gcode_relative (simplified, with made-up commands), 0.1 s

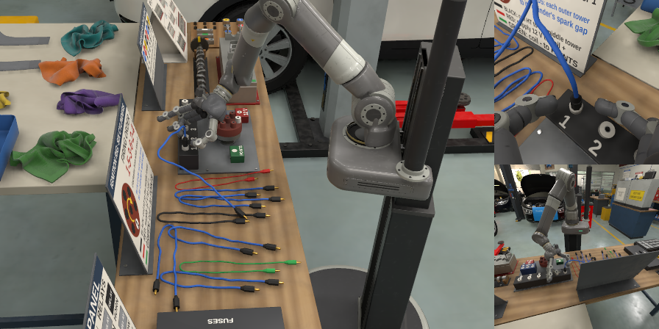R 615 -20 97, 49 64 -59, 78 -63 -3, 48, tips 0 -37 159, 30 120 161, 0 35 161, -30 116 164. Base. Camera 198 1501 1171, 11 -79 -60, -99 -17 3

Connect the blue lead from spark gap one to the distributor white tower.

G91 G1 X0.0 Y0.0 Z0.0 A0.0 B0.0 C0.0 S49.9
M100 (index) 0.0 1.2 -0.6
